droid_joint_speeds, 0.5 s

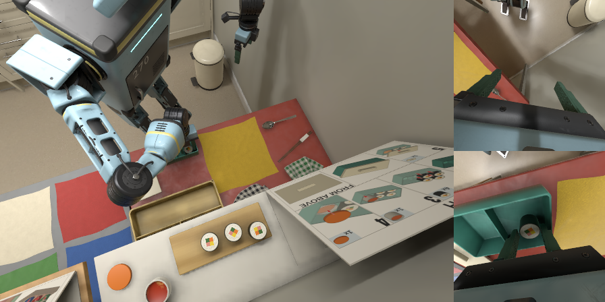R joints 98 33 -122 130 -127 80 -31, 312 -169 42, 18 -17 -97, 68 74 0, 44. L joints -22 134 29 130 109 -56 59, 358 267 232, 0 -1 -100, 1 100 -1, 110. Torso joints 483. Base. Camera 578 -406 964, -11 31 -94, 90 44 4

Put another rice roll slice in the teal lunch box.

[0.11, 0.05, 0.08, 0.12, 0.13, 0.07, -0.01, 0.57, 0.00, 0.00, 0.00, 0.00, 0.00, 0.00, 0.00, 0.00, 0.000, 0.000, 0.000, 0.000]
